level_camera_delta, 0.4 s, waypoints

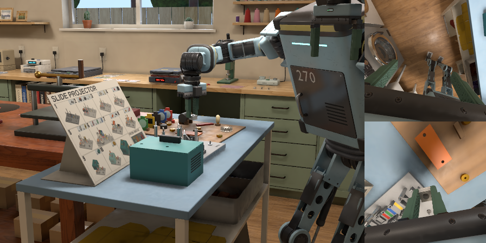R 38 364 1776, 1 100 0, 80 0 60, 23. L 382 83 1167, 0 100 0, -56 0 83, 110. Base. Camera 1282, 0 22 98, 100 0 0

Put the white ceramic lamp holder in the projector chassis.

R437477351499465500477 L500500500
